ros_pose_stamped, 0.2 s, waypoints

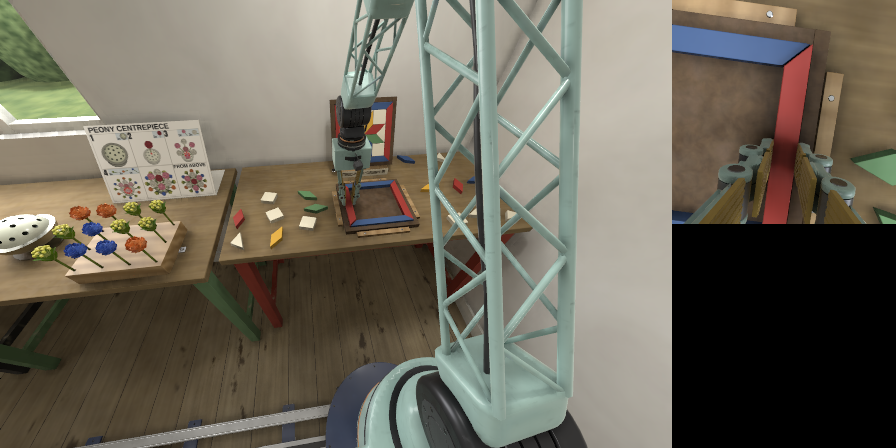R 720 59 51, 1 -1 -100, 0 100 -1, 26. Base. Camera 58 200 652, 66 -9 -75, -13 -99 0
pose: {position: {x: 0.7203, y: 0.0587, z: 0.0513}, orientation: {x: 0.002, y: 1.000, z: -0.003, w: 0.003}}
gripper: {position: 0.0257}
base: {forward: 0.0000, left: 0.0000, turn_left: 0.000}

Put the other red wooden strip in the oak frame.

pose: {position: {x: 0.7203, y: 0.0587, z: 0.0463}, orientation: {x: 0.002, y: 1.000, z: -0.003, w: 0.005}}
gripper: {position: 0.0001}
base: {forward: 0.0001, left: -0.0002, turn_left: 0.000}
